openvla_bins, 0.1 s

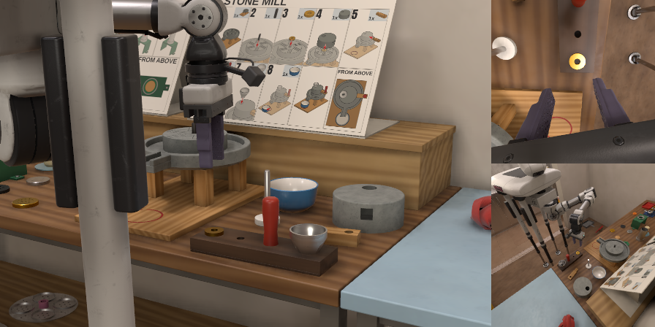R -55 -12 1213, 4 97 23, -27 24 -93, 48. Camera 435, -1 -97 -24

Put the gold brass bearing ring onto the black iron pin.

128 144 130 128 128 130 110
